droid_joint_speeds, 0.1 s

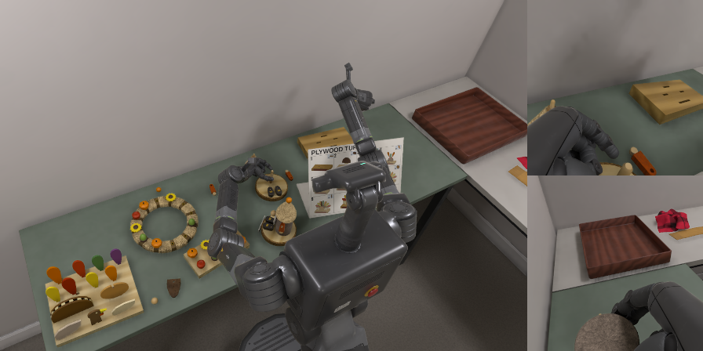R joints 67 30 -18 55 -18 -97 114, 624 -578 276, 55 -33 -77, -52 -86 0, 54, tips 16 10 124, 24 79 125, 6 79 125, -10 43 56, -22 42 51. L joints 51 -1 -41 49 81 -49 6, 568 -139 82, -35 -74 -57, -91 42 0, 26, tips 15 -18 124, 15 -75 125, 6 -44 74, -10 -40 66, -22 -39 60. Torso joints 329. Base. Camera -370 525 1374, 55 -37 -75, -49 -87 7

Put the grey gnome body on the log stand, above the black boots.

[0.00, 0.00, 0.00, 0.00, 0.00, 0.00, 0.00, 0.59, 0.000, 0.000, 0.000, 0.000, 0.000, 0.000, 0.000, 0.000, 0.000, 0.000, 0.000, 0.000, 0.000, 0.000, 0.000, 0.00, 0.00, 0.00, 0.00, 0.00, 0.00, 0.00, 0.78, 0.000, 0.000, 0.000, 0.000, 0.000, 0.000, 0.000, 0.000, 0.000, 0.000, 0.000, 0.000, 0.000, 0.000, 0.000, 0.000, 0.000, 0.000, 0.00]
